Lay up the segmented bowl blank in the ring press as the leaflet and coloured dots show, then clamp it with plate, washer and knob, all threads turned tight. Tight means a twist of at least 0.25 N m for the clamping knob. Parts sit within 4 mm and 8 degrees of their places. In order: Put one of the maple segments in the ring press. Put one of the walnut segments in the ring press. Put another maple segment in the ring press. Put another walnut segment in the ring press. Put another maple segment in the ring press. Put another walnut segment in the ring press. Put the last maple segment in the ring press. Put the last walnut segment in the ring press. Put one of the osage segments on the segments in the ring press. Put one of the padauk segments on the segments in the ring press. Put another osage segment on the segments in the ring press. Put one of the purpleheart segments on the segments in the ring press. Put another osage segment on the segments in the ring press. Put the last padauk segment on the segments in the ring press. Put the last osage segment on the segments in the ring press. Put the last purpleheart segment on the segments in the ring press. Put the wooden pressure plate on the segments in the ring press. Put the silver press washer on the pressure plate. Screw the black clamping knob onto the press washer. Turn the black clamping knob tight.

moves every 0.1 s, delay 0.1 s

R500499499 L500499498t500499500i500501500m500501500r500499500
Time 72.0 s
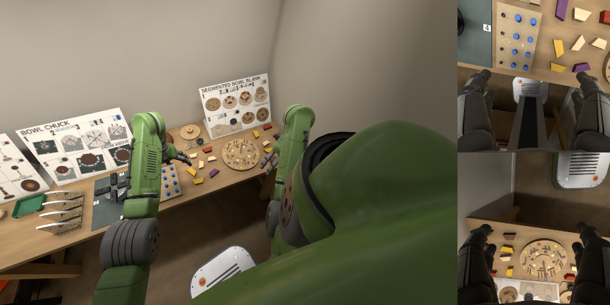C555 R555655346500600500415500447126t518426647i518574647m482574647r482426647e539620276 L442656337500600500585500553126t518574647i518426647m482426647r482574647e449608261 E468554

R494500499t500506500i500494500m500494500r500506500 L496499493500497500500t500494500i500506500m500506500r500494500
R484500500t500512500i500489500m500489500r500511500 L489500485500492500500t500488500i500512500m500512500r500488500
R471502502i500489500m500489500r500511500e496501499 L481501475500484500500t500488500i500512500m500512500r500488500
R458503503t500509499i500489499m500489499r500511499e495499499 L474501466500476500500t500491500i500511500m500511500r500489500
R449504504t500506500i500489500m500489500r500511500e494499501 L471502460500469500500t500494500i500511500m500511500r500489500
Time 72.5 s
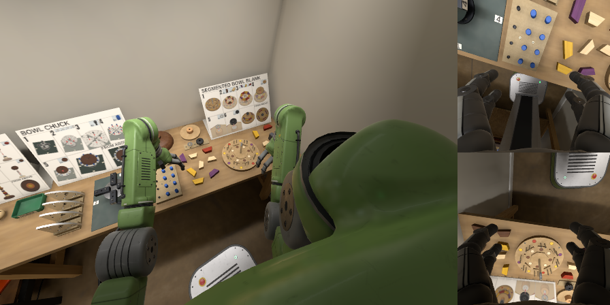C555 R541657348500600500415500447104t518440647i518559647m482559647r482441647e538621275 L433656325500600500567500574103t518560647i518441647m482441647r482559647e447611253 E468554

R444504505t500505500i500489500m500489500r500511500e493501505 L469502459500465500500t500495500i500511500m500511500r500489500
R442504506t500506500i500488500m500488500r500512500e492501509 L470502460499462500500t500495500i500511500m500511500r500489500
R441505506t500507500i500489500m500489500r500511500e491499511 L472502463499460500500t500494500i500511500m500511500r500489500
R446507506t500508500i500489500m500489500r500511500e490498512 L473502465499460500500t500492500i500511500m500511500r500489500
R452509505t500508500i500488500m500488500r500512500e489500511 L474502465499460500500t500492500i500511500m500511500r500489500
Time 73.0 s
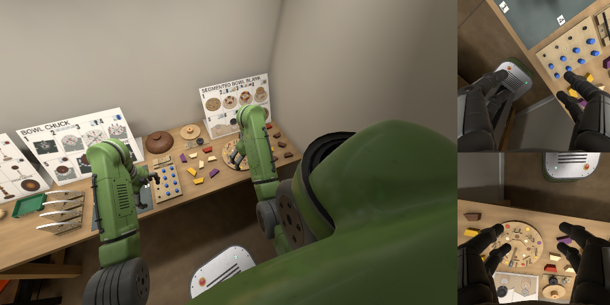C555 R512660351501600499415500447077t518450647i518543647m482543647r482457647e534620280 L418657306500600501503499600077t518550647i518457647m482457647r482543647e445616238 E468554

R465511503501500501500t500508500i500488500m500488500r500512500 L475501466499459500500t500491500i500512500m500512500r500488500e499503479
R479513501t500509500i500488500m500488500r500512500 L475501466499459500500t500491500i500512500m500512500r500488500
R490510500t500509500i500490500m500490500r500510500 L475501467499460500500t500491500i500511500m500511500r500489500
R497505500t500510500i500495500m500495500r500505500 L476502467499460501500t500490500i500506500m500506500r500495500
Rt500512500i500496500m500496500r500504500 L477502467499459501500t500488500i500504500m500504500r500496500e501502486
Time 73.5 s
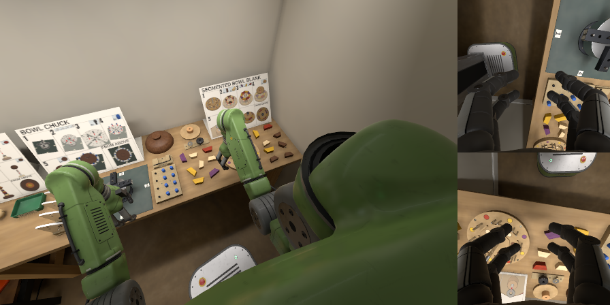C555 R503665352500600500415500447051t518462647i518529647m482529647r482471647e531622283 L407657290500600501440500580051t518538647i518471647m482471647r482529647e445619228 E468554

Rt500501500 L476502467499459500500t500499499i500503499m500503499r500497499e501500487
Rt500508498i500484496m500484496r500516496 L475501467500460500500t500491498i500516496m500516496r500484496e501500489
Rt500503500i500499500m500499500r500501500 L475502466499460500500t500496500i500501500m500501500r500499500e501501490
Rt500505500 L474502465499461500500t500491499i500510498m500510498r500490498
Rt500503500i500501500m500501500r500499500 L473502464499461500500t500498501i500493502m500493502r500507502e499501493
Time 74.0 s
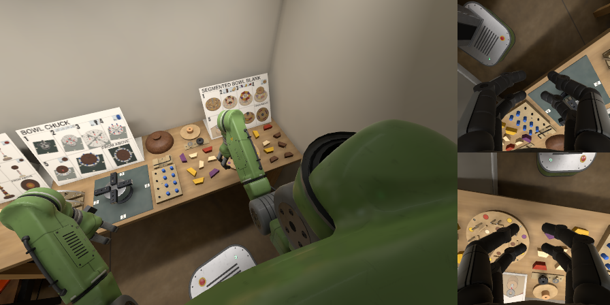C555 R504665352500600500415500447036t518471646i518524646m482524646r482476646e531622283 L393659273500600500402500518032t518527646i518479646m482479646r482522646e446620222 E468554

Rt500502500i500503500m500503500r500497500 L472502461499461501500e498501494
Ri500502500m500502500r500498500 L470501459499462501500e496501495
L470504460500466500500t500501500e494501496
L471506462500471500500e493500497
L478510470499481501500e494501498
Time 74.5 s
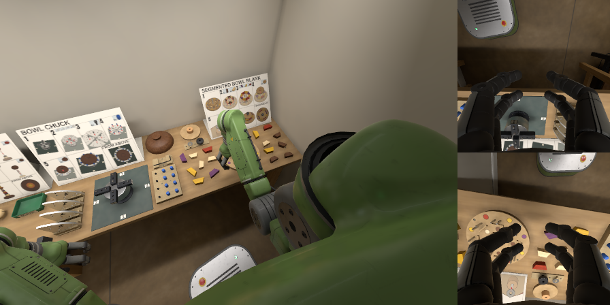C555 R504665352500600500415500447037t518473646i518526646m482526646r482474646e531622283 L378661252501600501411501454037t518527647i518474647m482474647r482527647e443621219 E468554

L486513480499490501500e497504498
L494512490
L498505496
hold
hold
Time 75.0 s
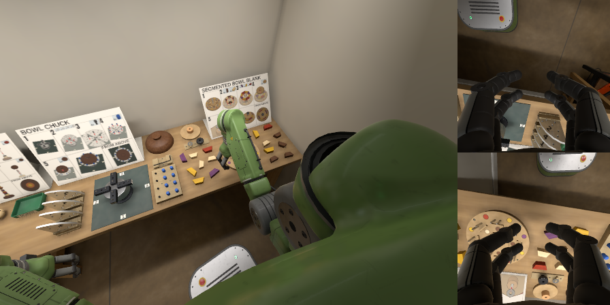C555 R504665352500600500415500447037t518473646i518526646m482526646r482473646e531622283 L373665247500600500415500447037t518527647i518474647m482474647r482527647e442622219 E468554

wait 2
L501500499
R501499499
L502499499
hold
L501499499
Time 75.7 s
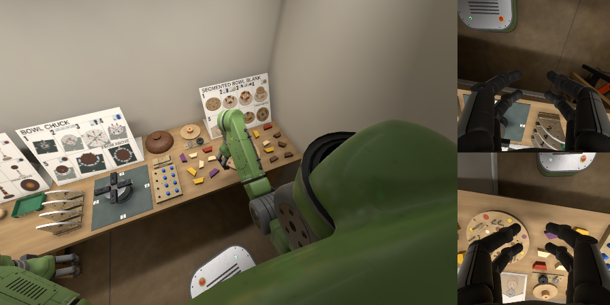C555 R504665352500600500415500447037t518473646i518526646m482526646r482473646e531622283 L374665247500600500415500447037t518527647i518474647m482474647r482527647e443622218 E468554

hold
B501501499
B505508494
B512519486
B521531477
B528541469
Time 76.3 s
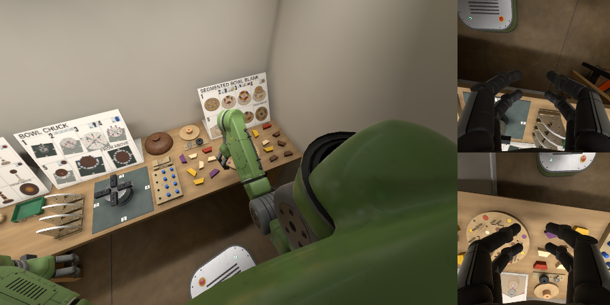C555 R502665352499600500415499447037t518473646i518526646m482526646r482473646e528622283 L372664247499600500415499447037t518527647i518474647m482474647r482527647e439622219 E468554

B533547464
B535549462
B534548464
B529542468
B523533474
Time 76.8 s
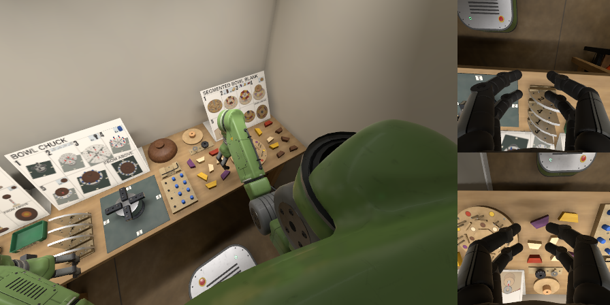C555 R505665352501600500415501447037t518473646i518527646m482527646r482473646e535622283 L375665247501600500415500447037t518527647i518474647m482474647r482527647e447622218 E468554

B515522482
B507510492
hold
hold
hold
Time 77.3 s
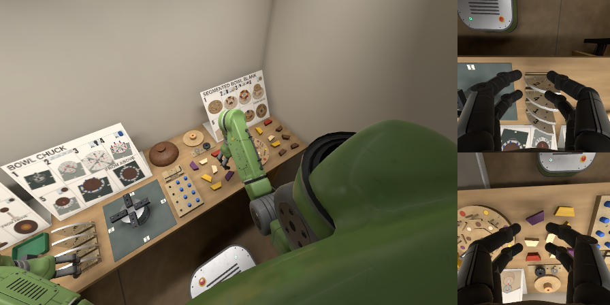C555 R504665352500600500415500447037t518473646i518527646m482527646r482473646e531622282 L374664247500600500415500447037t518527647i518474647m482474647r482527647e443622218 E468554

hold
hold
hold
hold
hold
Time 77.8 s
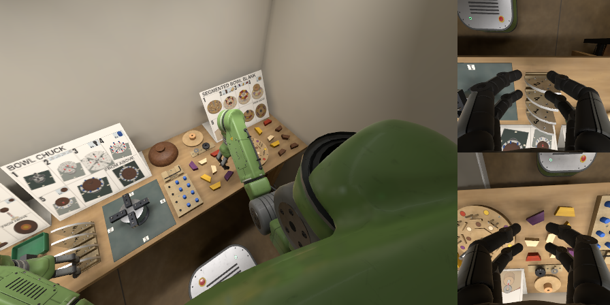C555 R504665352500600500415500447037t518473646i518527646m482527646r482473646e532622283 L374665247500600500415500447037t518527647i518474647m482474647r482527647e443622218 E468554

hold
hold
E507501
E530505
E562511
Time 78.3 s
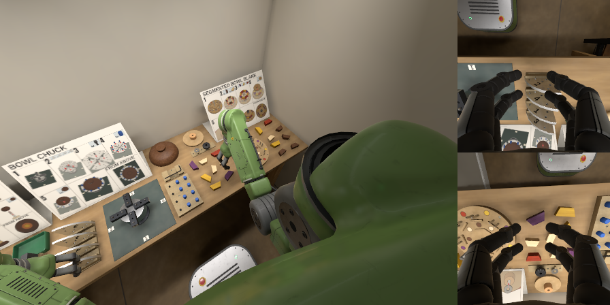C556 R511664352500600500412500452037t518473646i518527646m482527646r482473646e534622281 L375664255500600500412500452037t518527647i518474647m482474647r482527647e442622222 E472555

E591517
E604520
E596518
E568513
hold
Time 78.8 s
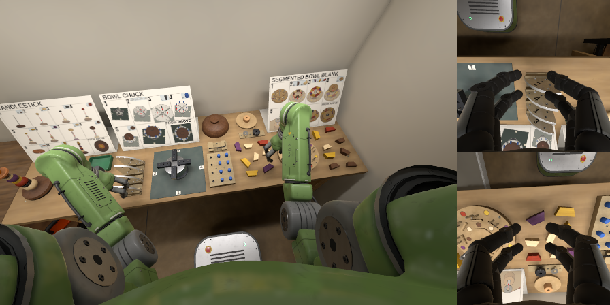C561 R562663337500600500400500494037t518473646i518527646m482527646r482473646e553620264 L398663308500600500400500494037t518527647i518474647m482474647r482527647e444620250 E497560

hold
hold
hold
hold
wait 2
B500497500
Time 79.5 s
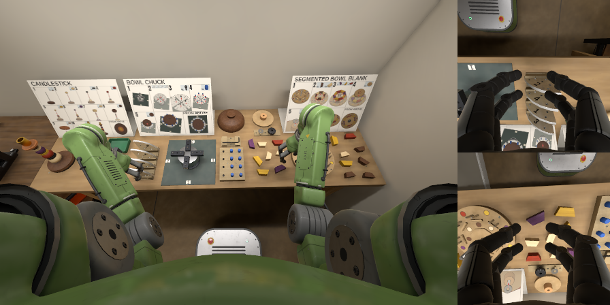C561 R568663334500600500400500499037t518473646i518527646m482527646r482473646e555620261 L402663313500600500400500500037t518527647i518474647m482474647r482527647e446620253 E500560

B500491500
B499482500
B498473500
B498465500
B498458500
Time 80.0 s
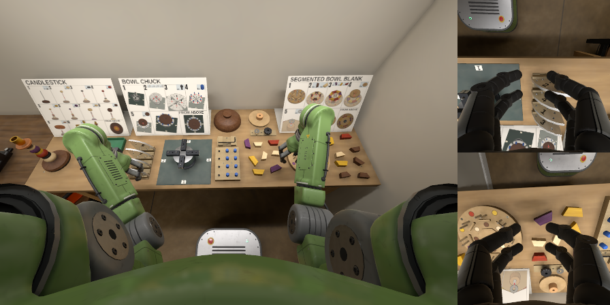C561 R569663334500600500400500500037t518473646i518527646m482527646r482473646e554620261 L403663313500600500400500500037t518527647i518474647m482474647r482527647e445620253 E500560

B498451501
B497445501
B497441501
B497438500
B497436500
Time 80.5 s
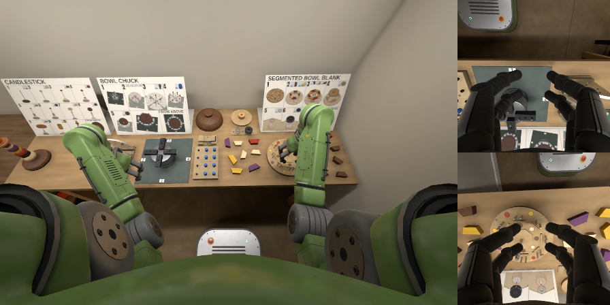C561 R568663334500600500400500499037t518473646i518527646m482527646r482473646e555620261 L402663313500600500400500500037t518527647i518474647m482474647r482527647e446620253 E500560

B497434500
B497433500
B497434500
B496437501
B497441501
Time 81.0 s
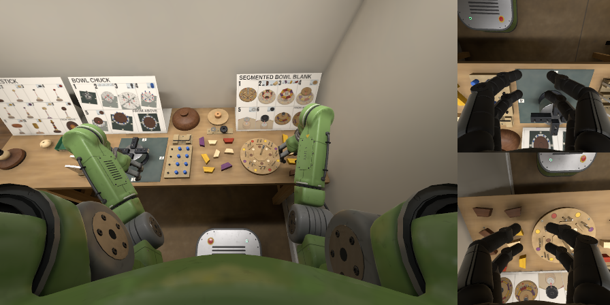C561 R568663334500600500400500499037t518473646i518527646m482527646r482473646e554620261 L401662313500600500400500500037t518527647i518474647m482474647r482527647e445620253 E500560

B497445500
B498451500
B498457500
B498464500
B498472500
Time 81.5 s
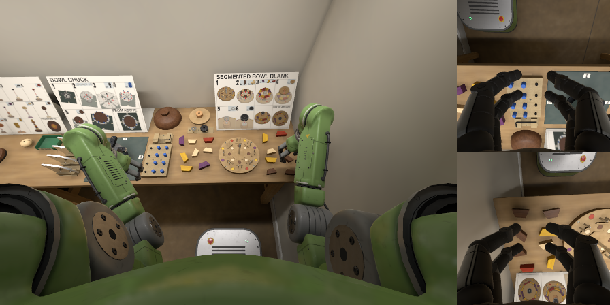C561 R567663334500600500400500499037t518473646i518527646m482527646r482473646e552620261 L401662313500600500400500500037t518527647i518474647m482474647r482527647e443620253 E500560

B499481501
B500489500
hold
hold
hold
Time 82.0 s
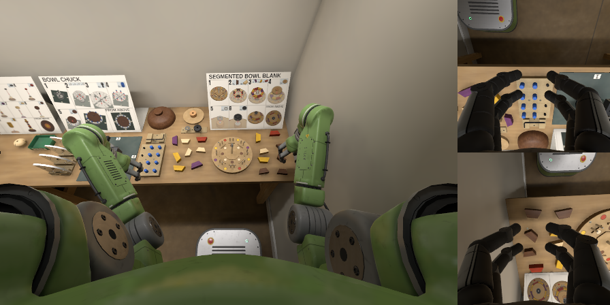C561 R568663334500600500400500499037t518473646i518527646m482527646r482473646e555620261 L402663313500600500400500500037t518527647i518474647m482474647r482527647e445620253 E500560

hold
hold
hold
R501501499 L501501499
R500507499e500507501 L500507499e500507500
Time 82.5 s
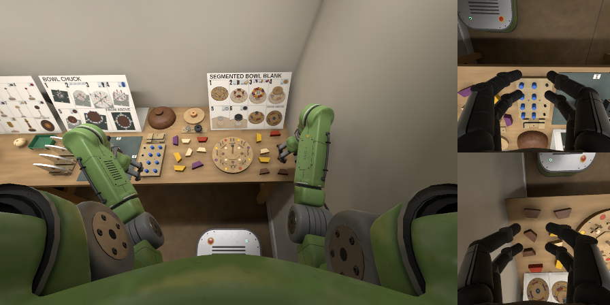C561 R568663334500600500400500499037t518473646i518527646m482527646r482473646e554620261 L402663313500600500400500500037t518527647i518474647m482474647r482527647e445620253 E500560

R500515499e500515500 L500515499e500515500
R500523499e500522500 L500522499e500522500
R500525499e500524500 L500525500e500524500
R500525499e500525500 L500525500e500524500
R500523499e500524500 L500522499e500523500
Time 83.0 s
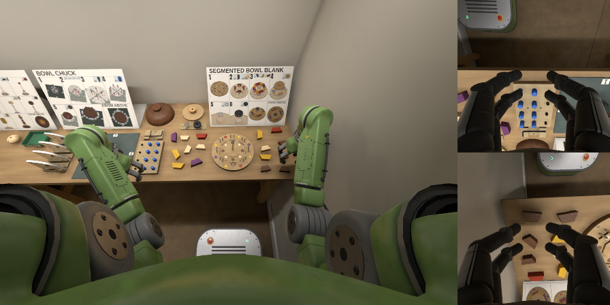C561 R568664334500600500400500500037t518473646i518527646m482527646r482473646e555620261 L402664313500600500400500500037t518527647i518474647m482474647r482527647e446619253 E500560

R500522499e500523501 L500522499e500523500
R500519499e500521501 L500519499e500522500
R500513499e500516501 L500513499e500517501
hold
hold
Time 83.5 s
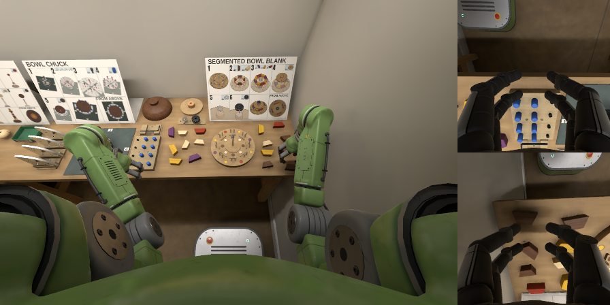C561 R568663334500600500400500500037t518473646i518527646m482527646r482473646e555621261 L402663313500600500400500500037t518527647i518474647m482474647r482527647e446620253 E500560

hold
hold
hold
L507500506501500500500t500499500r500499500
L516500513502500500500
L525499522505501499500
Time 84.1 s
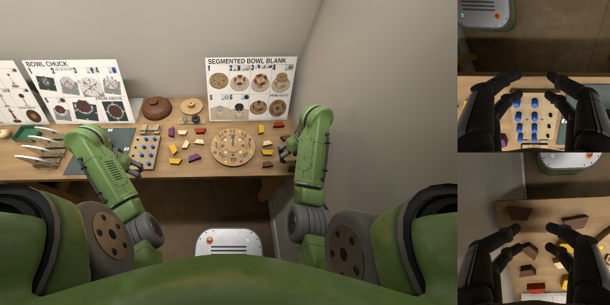C561 R568663334500600500400500499037t518473646i518527646m482527646r482473646e555621261 L405663316500600501400500500037t518527646i518474647m482474647r482526647e446621253 E500560

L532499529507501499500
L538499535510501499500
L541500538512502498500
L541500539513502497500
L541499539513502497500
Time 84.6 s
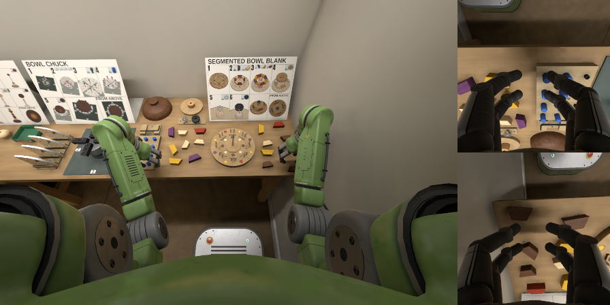C561 R568663334500600500400500499037t518473646i518527646m482527646r482473646e554621261 L422663333502599516400501502036t518526646i518474647m482474647r482526647e448628256 E500560

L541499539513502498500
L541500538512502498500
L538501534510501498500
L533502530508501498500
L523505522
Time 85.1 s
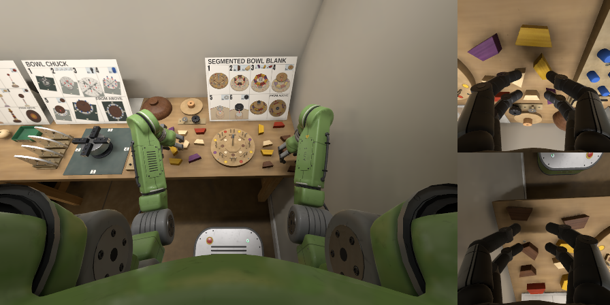C561 R568663334500600500400500499037t518473646i518527646m482527646r482473646e554621261 L443664353505594534400504505036t518526646i518474647m482474647r482526647e450632261 E500560

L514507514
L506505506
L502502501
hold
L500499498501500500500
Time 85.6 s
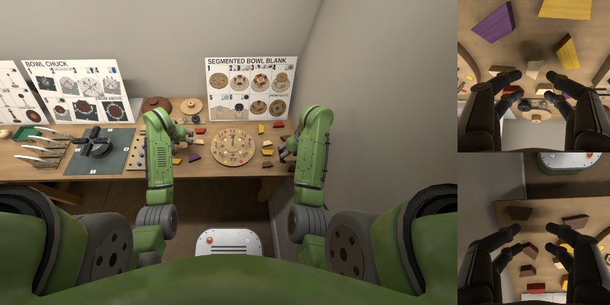C561 R568663334500600500400500499037t518473646i518527646m482527646r482473646e554621261 L448666359506593536400504506036t518526646i518474647m482474647r482526647e451633263 E500560

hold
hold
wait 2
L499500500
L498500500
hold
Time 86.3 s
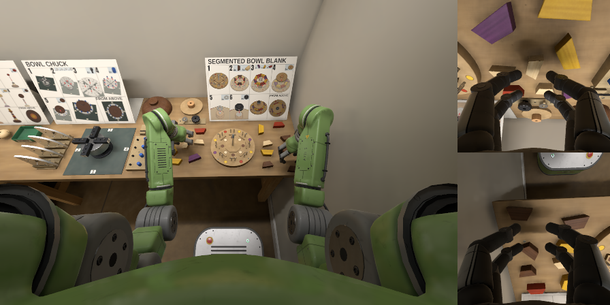C561 R568663334500600500400500499037t518473646i518527646m482527646r482473646e554621261 L448666359506593537400504506036t518526646i518474647m482474647r482526647e451633263 E500560

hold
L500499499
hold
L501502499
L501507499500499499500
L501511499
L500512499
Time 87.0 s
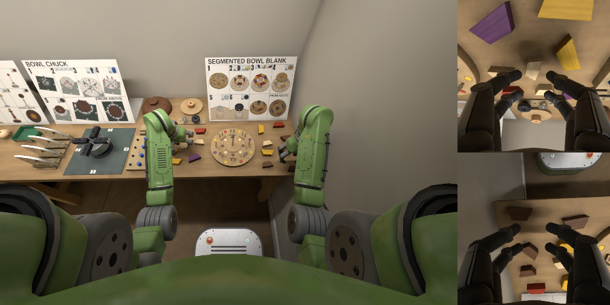C561 R568663334500600500400500499037t518473646i518527646m482527646r482473646e554621261 L448668359506593537400505505036t518526646i518474647m482474647r482526647e451634263 E500560

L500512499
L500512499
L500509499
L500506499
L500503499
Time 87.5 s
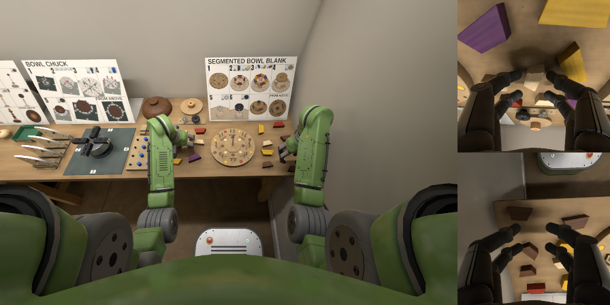C561 R568663334500600500400500499037t518473646i518527646m482527646r482473646e554621261 L448674359507593537400505505036t518526646i518474647m482474647r482526647e451635261 E500560

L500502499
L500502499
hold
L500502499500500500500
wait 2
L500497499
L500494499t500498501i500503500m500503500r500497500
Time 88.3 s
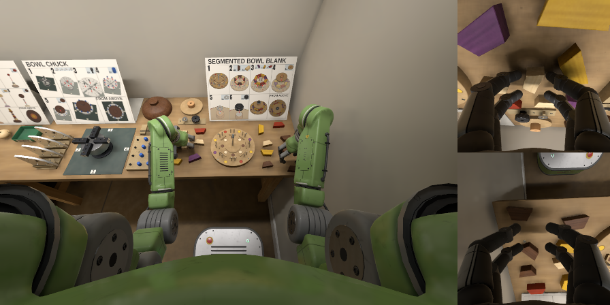C561 R568663334500600500400500499037t518473646i518527646m482527646r482473646e554621261 L448675359506593537400504505036t518526646i518474647m482474647r482526647e451635262 E500560

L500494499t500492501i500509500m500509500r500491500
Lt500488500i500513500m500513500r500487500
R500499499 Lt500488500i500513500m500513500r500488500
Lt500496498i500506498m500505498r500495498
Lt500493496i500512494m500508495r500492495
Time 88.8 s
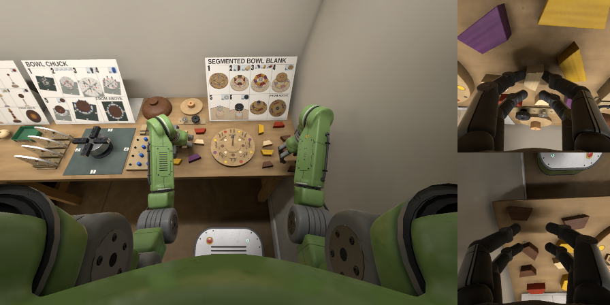C561 R568663334500600500400500499037t518473646i518527646m482527646r482473646e554621261 L448673359506593537400505505021t518518648i518481648m482486647r482514647e451635262 E500560

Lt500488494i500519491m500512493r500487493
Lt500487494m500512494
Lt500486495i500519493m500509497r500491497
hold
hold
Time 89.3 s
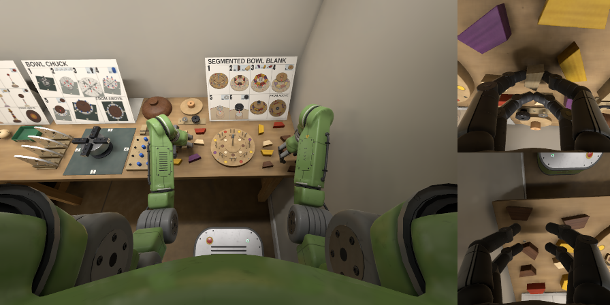C561 R568663334500600500400500499037t518473646i518527646m482527646r482473646e554621261 L448673359506593537400505505019t518517646i518482647m482494643r482506643e451635261 E500560

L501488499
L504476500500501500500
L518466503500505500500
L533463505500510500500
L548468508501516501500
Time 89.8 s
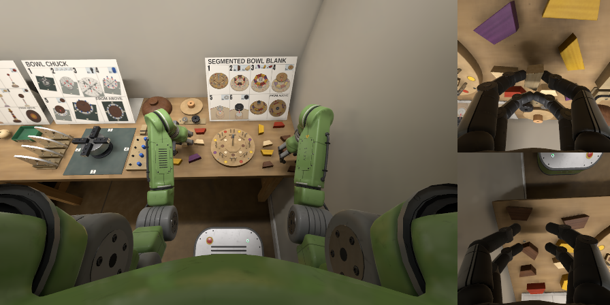C561 R568663334500600500400500499037t518473646i518527646m482527646r482473646e555621261 L456661360509593537401505512019t518517646i518482647m482494643r482506643e452632266 E500560

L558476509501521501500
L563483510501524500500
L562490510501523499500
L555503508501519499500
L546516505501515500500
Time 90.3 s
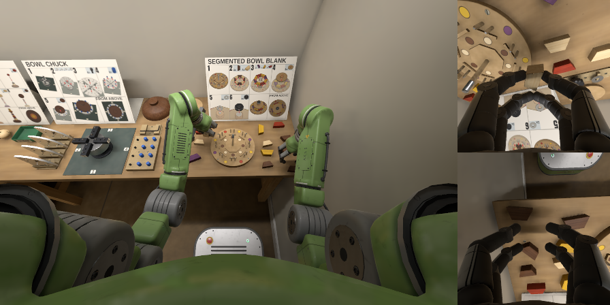C561 R568663334500600500400500499037t518473646i518527646m482527646r482473646e554621261 L487654365521592532413503549019t518517646i518482647m482494643r482506643e459627276 E500560

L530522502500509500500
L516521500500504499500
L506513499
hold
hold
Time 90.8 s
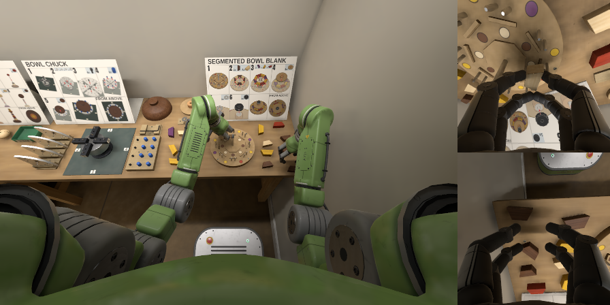C561 R568663334500600500400500499037t518473646i518527646m482527646r482473646e554621260 L496662366524592530417503556019t518517646i518482647m482494643r482506643e462629276 E500560

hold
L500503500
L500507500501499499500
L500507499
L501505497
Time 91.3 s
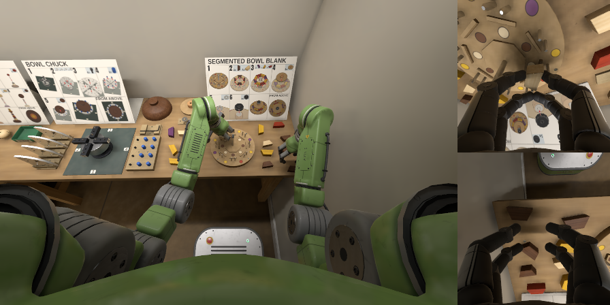C561 R568663334500600500400500499037t518473646i518527646m482527646r482473646e554621260 L496664366524592531417503555019t518517646i518482647m482494643r482506643e461630276 E500560

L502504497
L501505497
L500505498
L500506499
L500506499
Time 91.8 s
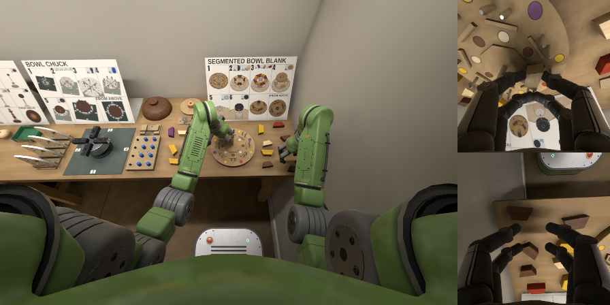C561 R568663334500600500400500499037t518473646i518527646m482527646r482473646e554621261 L497667366525592531417504555019t518517646i518482647m482494643r482506643e461631275 E500560

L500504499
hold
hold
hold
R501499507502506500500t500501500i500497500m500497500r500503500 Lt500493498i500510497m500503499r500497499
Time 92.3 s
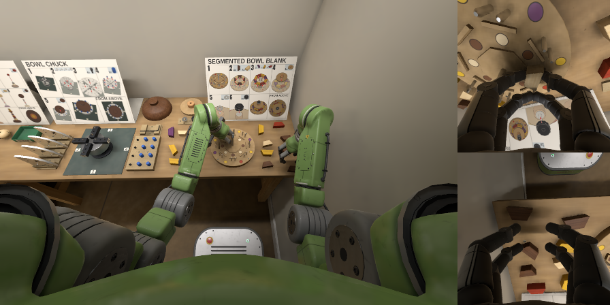C561 R568663334500600500400500500037t518473646i518527646m482527646r482473646e554621261 L497669366525592531417503555019t518517646i518482647m482494643r482506643e461631274 E500560

R503498516504513499500t500506499i500491498m500491498r500509498 Lt500499500i500501500m500501500r500499500
R504497525507521498500t500502500i500497500m500497500r500503500 Lt500501500i500499500m500499500r500501500
R504498529510529497500t500499500i500502500m500502500r500498500 Lt500501500i500498500m500498500r500502500
R504498530511535495500t500497501i500505501m500505501r500495501 Lt500502500i500498500m500498500r500502500
R504499530511538493500 Lt500503500i500498500m500497500r500503500
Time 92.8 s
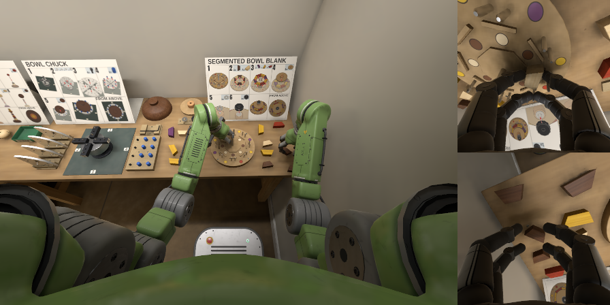C561 R570663347507599511409502541034t518474646i518524646m482524646r482476646e555626268 L497669366525592531417503555024t518519647i518479647m482492643r482508643e461631274 E500560

R504499531511539491500 L499496499
R504499532510538490500 L499493499t500500499i500500499m500493501r500507501
R504499532508534490500 L499489499m500492502r500509502
R504501532505529491500 L499485499t500499500m500492503r500509503
R503505526503518494500 L494482499m500493502
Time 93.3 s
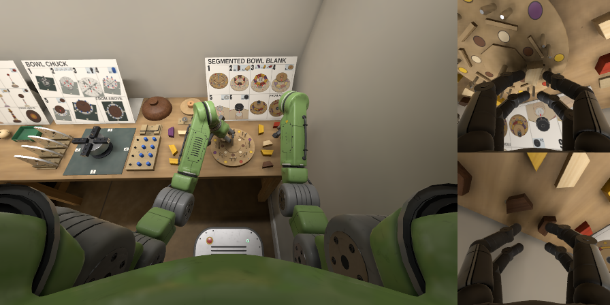C561 R573663366534593512456505590036t518474647i518526646m482526646r482474646e552626282 L496663365525592531417504555025t518521647i518479646m482483645r482518646e461630275 E500560

R503507519502508497500 L486480498499500501500m500494502
R502505509 L472478493497500503500m500497501
L460476488495501505500r500501500
L451479483492501506500
L445483480490500508500r500501500
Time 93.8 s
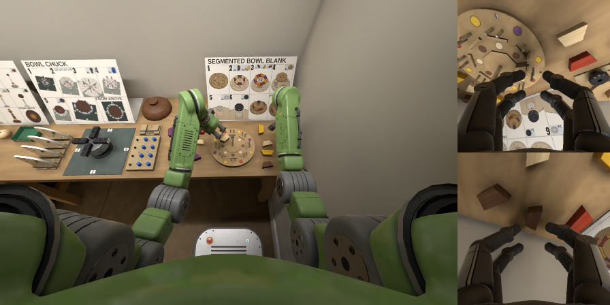C561 R574665370536593512459504591036t518474647i518526646m482526646r482474646e551625287 L480653361519595525417502556025t518521647i518479646m482479647r482520646e457625276 E500560

L443487479489500509500
L443488479488500509500
L444488478489500509500r500501500
L444488478490500509500
L449490479491500507500
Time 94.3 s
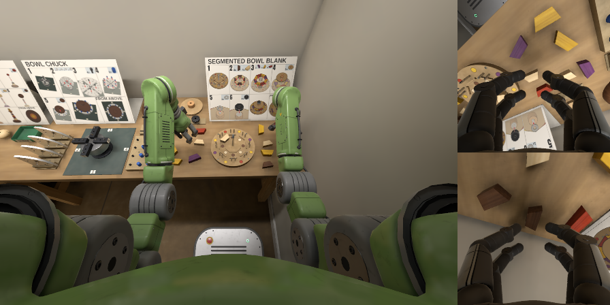C561 R574665370536593512459504591036t518474647i518526646m482526646r482474646e551625287 L448646349504600506417500555025t518521647i518479646m482479647r482521646e451614274 E500560

L455493481493500505500
Re500501501 L467500486496500504500e493486494
L478504491e496496497
L490504495499500501500
L497501497
